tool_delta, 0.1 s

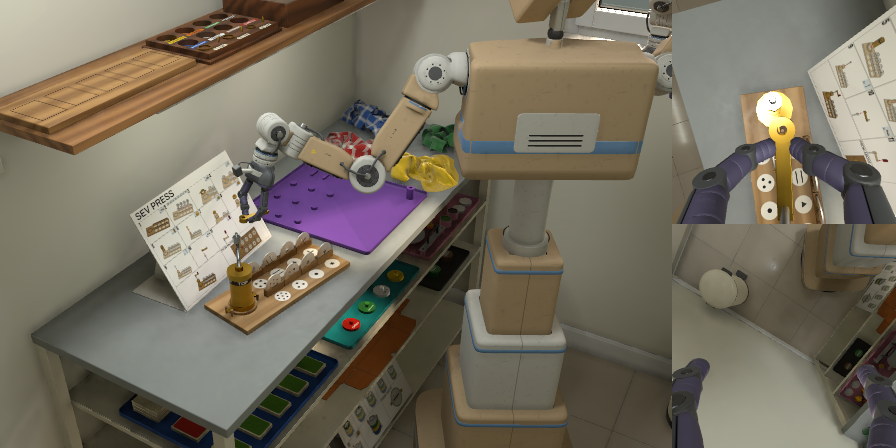R 910 868 2099, 0 100 0, -100 0 2, 126, tips 0 -74 146, 0 74 147. L -226 1009 1653, -29 94 -19, -67 -6 74, 7, tips 0 11 145, 0 -12 146. Base. Camera 1285, 0 53 85, 100 0 0

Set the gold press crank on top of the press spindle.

R500501500i500500500 L505495510509500494493t500478487i500535478 B500500500
